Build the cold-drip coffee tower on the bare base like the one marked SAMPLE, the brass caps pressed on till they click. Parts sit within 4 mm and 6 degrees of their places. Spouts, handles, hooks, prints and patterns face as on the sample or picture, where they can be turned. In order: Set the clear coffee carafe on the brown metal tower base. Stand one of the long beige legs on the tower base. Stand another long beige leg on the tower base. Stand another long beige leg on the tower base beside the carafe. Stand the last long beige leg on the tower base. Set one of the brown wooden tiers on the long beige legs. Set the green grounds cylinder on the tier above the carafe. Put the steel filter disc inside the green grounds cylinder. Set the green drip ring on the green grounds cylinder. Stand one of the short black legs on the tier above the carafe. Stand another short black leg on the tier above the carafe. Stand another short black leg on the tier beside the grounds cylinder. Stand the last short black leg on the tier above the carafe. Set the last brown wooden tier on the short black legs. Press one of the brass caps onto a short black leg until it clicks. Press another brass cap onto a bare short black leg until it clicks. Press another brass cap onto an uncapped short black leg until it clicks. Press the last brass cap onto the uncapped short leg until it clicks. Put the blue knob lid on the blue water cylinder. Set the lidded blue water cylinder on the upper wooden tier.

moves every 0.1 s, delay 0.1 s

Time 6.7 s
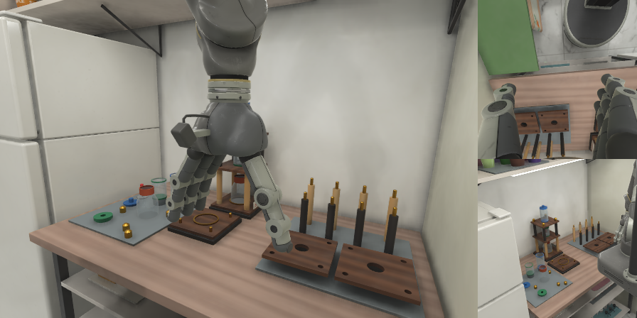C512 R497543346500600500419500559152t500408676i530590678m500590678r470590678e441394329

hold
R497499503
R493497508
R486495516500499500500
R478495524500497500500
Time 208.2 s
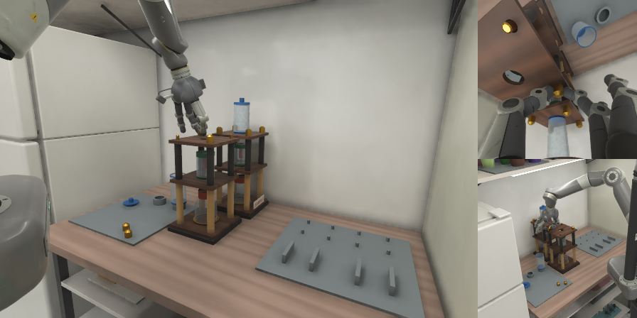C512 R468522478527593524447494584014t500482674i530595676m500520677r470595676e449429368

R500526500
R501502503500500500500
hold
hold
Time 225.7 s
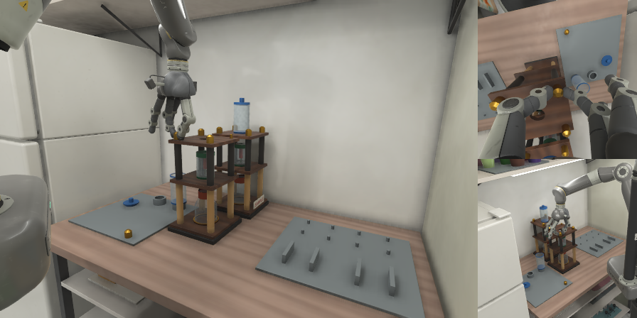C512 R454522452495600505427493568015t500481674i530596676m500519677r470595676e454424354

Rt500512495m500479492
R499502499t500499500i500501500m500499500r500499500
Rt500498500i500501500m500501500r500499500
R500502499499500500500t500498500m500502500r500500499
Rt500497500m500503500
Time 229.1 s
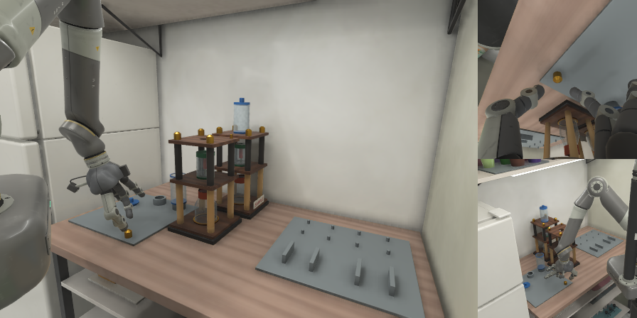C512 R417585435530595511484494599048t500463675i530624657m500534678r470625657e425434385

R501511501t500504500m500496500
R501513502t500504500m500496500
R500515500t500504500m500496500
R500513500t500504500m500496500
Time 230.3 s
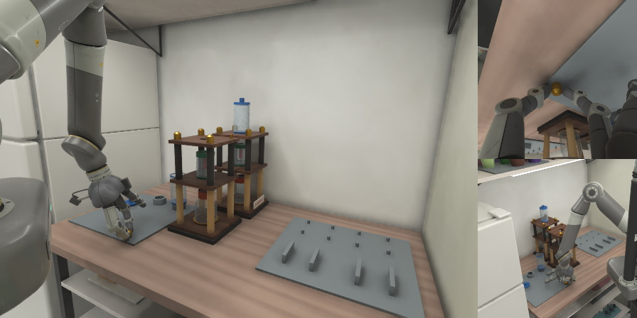C512 R417595435530595511484493599020t500475676i530624657m500519678r470625657e423441390

Rt500506498i500499501m500492497r500499501
Rt500516493i500494505m500476488r500494505
Rt500526487i500493506m500462478r500493506
Rt500529486i500492506m500459476r500492506
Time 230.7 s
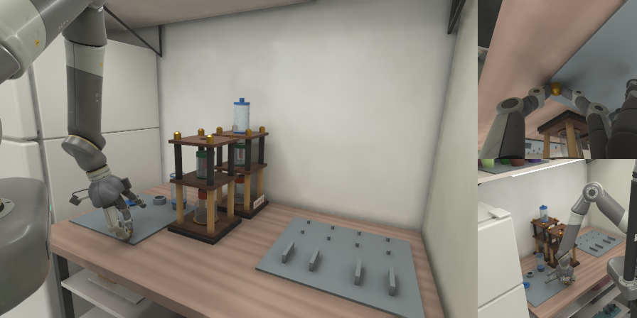C512 R417595435530595511484493599016t500477676i530621660m500516678r470621660e424441390

R500500500t500529486i500492506m500459476r500492506
R500496500i500492506r500492506
R500488500i500492505r500492505
R500477499500499500500t500528487i500492505r500492505
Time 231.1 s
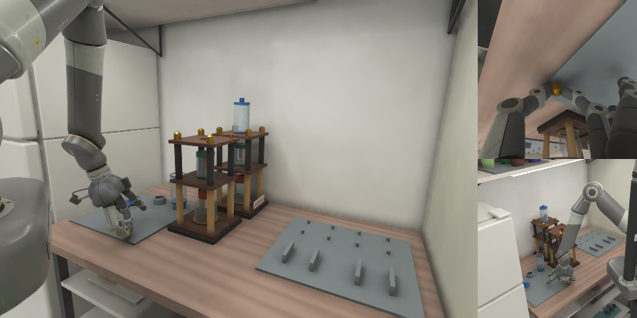C512 R417594435530595511484493599015t500478675i530612667m500516678r470612667e423441390

R500464499500497500500i500492505r500492505
R500455500500495500500i500492505r500492505
R500450500500493500500i500492504r500492505
R501448499499492500500i500493503r500493503
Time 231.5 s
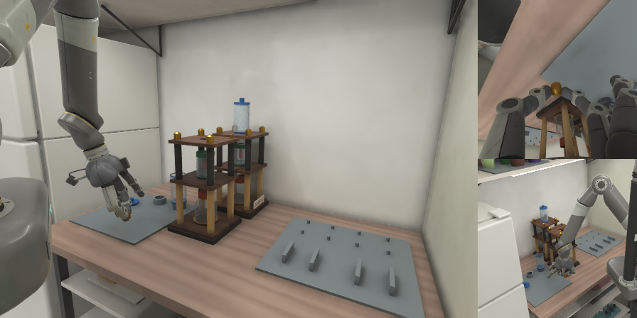C512 R417577435529595514478493597015t500478675i530602673m500516678r470602673e425431380

R501448499499492500500i500494503r500496502
R500448500500492500500
R500447500500491500500r500498501
R501447500499491499500
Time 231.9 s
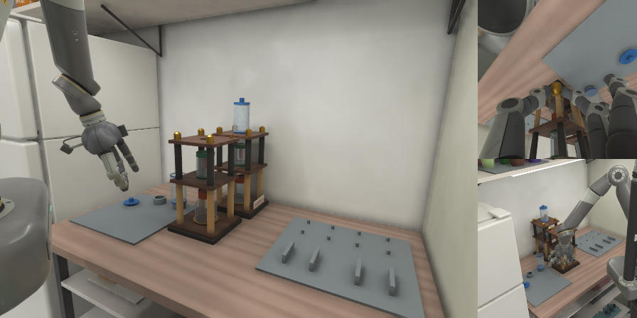C512 R417554435527595517466492594015t500478675i530595676m500516678r470597676e425419361

R502447501499491499500
R505448503500490500500
R510450505500490500500
R517453507499490500500
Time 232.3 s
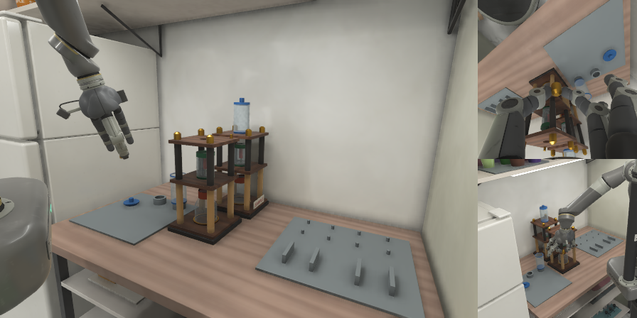C512 R419531436525595521452493587015t500478675i530595676m500516678r470595676e421412341

R523459510499490500500
R530466512500491500500
R536474514500491500500
R541481517500491500500
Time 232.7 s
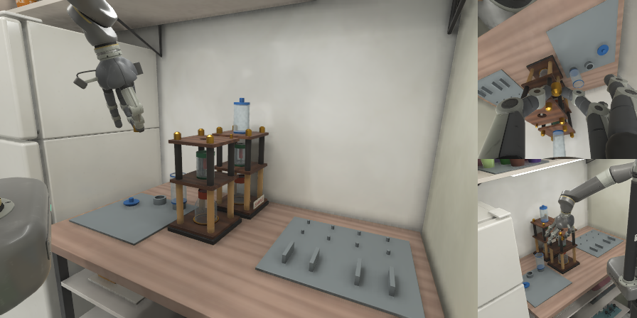C512 R430514440521595524439493579015t500478675i530595676m500516678r470595676e417410332

R545488519500491499500
R547494520500490499500
R549498520500490499500
R550501519500491500500
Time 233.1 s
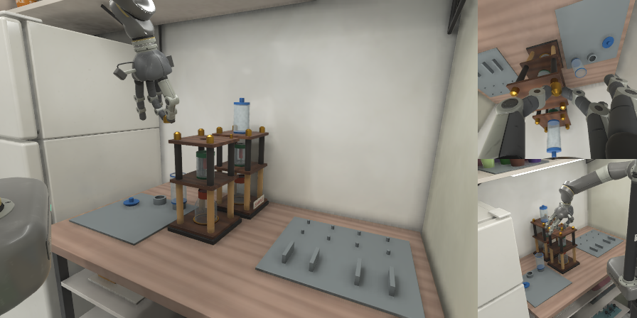C512 R450509448517595527428494569015t500478675i530595676m500516678r470595676e423411336

R549502519501491500500
R548502520501491499500
R548502520501492499500
R548502520501492500500
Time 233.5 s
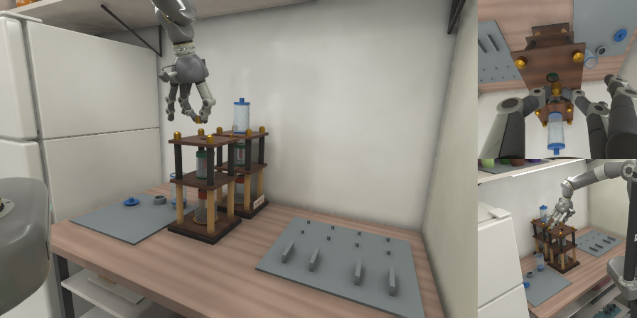C512 R472510456514595529419494558015t500478675i530595676m500516678r470595676e436415344

R546502518501493500500e534517516
R539504515500495499500
R528508511500497499500
R516510507501498499500
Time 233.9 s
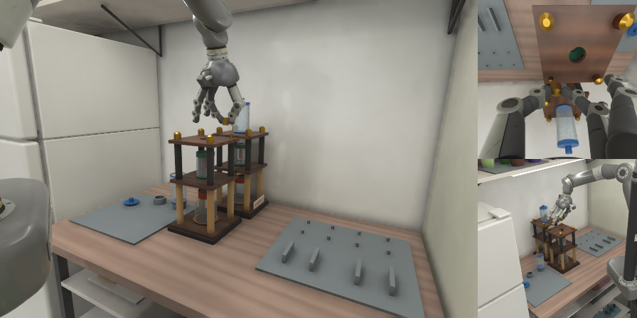C512 R491512463511595530414494550015t500478675i530595676m500516678r470595676e450422351

R507509503
R501505500
R499502500
hold
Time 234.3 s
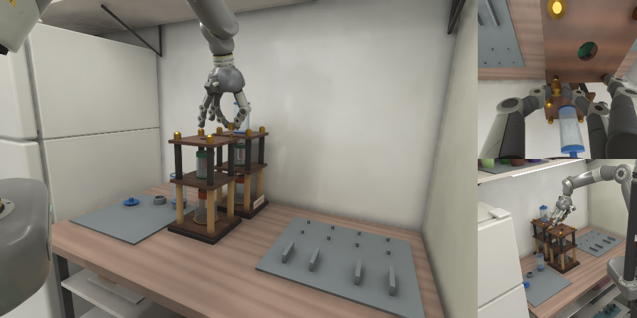C512 R494515464511595531413494549015t500478675i530595676m500516678r470595676e454425353

hold
hold
R500501499
R500503499
R500505498
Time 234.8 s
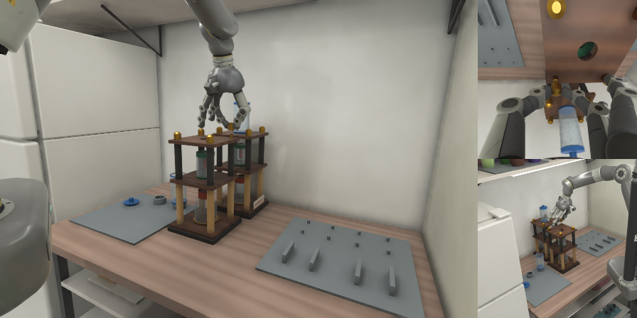C512 R494515464511595531413494549015t500478675i530595676m500516678r470595676e453425353

R500505498
R500505499501500501500
R500505500
R500505500500500500500
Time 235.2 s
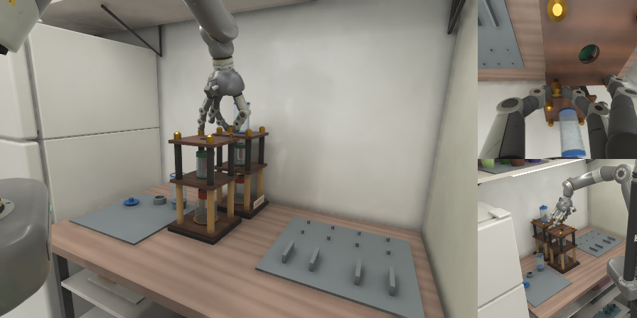C512 R494518464511594531413493549015t500478675i530595676m500516678r470595676e454425353

R500505500
R500505500
R500506499
R500506499
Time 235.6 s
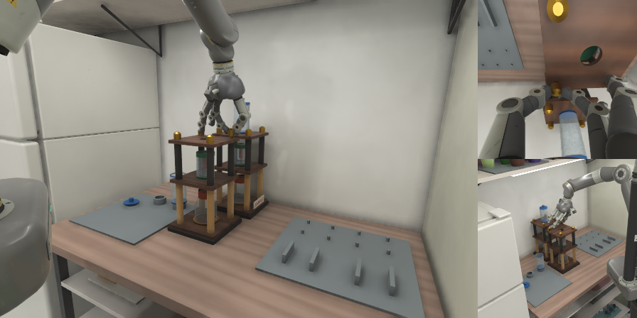C512 R494520464511594531413493549015t500478675i530595676m500516678r470595676e455425354

R499505500
R499505500
R500506500
R500508500
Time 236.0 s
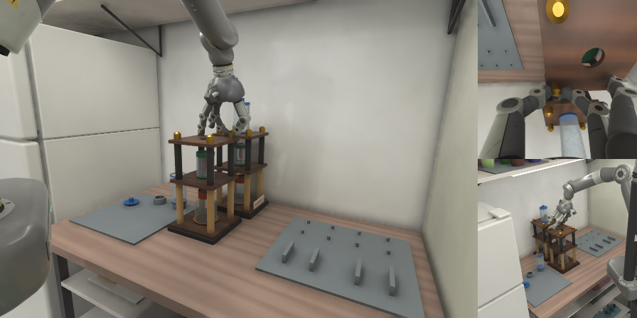C512 R494522464511594531413493549014t500478675i530595676m500516677r470595676e455426354

R500511500
R500513499
R500515499
R500517500
